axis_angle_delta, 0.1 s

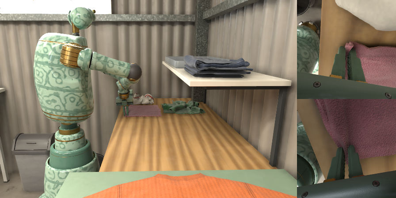R 363 82 776, 8 9 -99, 98 -20 7, 8. L 399 311 775, 7 -2 -100, 97 -24 7, 6. Base. Camera 176 -1375 1229, 22 95 -23, 97 -23 0

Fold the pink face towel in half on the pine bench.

right position: 0.6 -0.2 -0.6; rotation: -0.24 -0.58 -0.78 0.5; gripper: 0.4
left position: 0.4 0.0 -0.2; rotation: 0.41 0.73 -0.55 0.2; gripper: 0.3
base: 0.0 0.0 0.0
